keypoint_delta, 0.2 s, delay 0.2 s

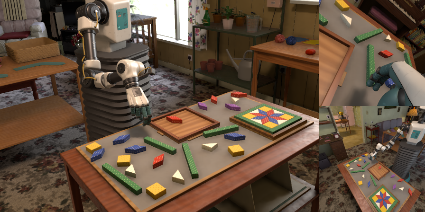R -97 577 1166, 0 100 0, 42 0 -91, 41, tips 15 19 124, 24 75 125, 6 75 125, -10 40 66, -21 39 59. Base. Camera 656, -2 41 91, 100 5 0

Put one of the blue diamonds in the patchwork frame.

R425510454483500493523500508t500500500i500500500m500500500r500500500l500500500 B500500500
